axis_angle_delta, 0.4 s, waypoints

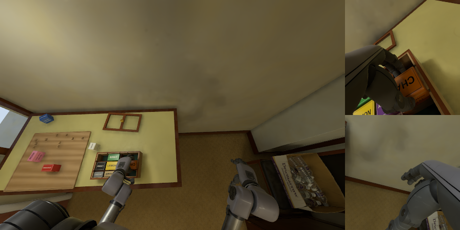R 350 -270 1103, 0 0 -100, 100 0 0, 96, tips 15 -12 123, 26 105 124, 5 106 125, -16 106 122, -40 102 103. L 198 305 939, 1 0 -100, -93 -36 -1, 49, tips 15 -15 124, 23 -78 125, 5 -78 125, -12 -43 55, -28 -40 51. Base. Camera 221 22 1783, 44 16 -88, 34 -94 0

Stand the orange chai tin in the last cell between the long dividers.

right position: 0.0 0.0 0.0; rotation: -0.38 -0.01 -0.92 0.1; thumb: 0.0 0.0 0.0
left position: 0.0 0.0 -1.6; rotation: 0.49 -0.82 -0.29 0.1; gripper: 3.6; thumb: 0.0 0.1 0.0; index: 0.0 -0.1 0.0; middle: 0.0 -0.1 0.0; ring: 0.0 0.1 0.1; little: 0.0 0.0 0.0
base: 0.0 0.0 0.0
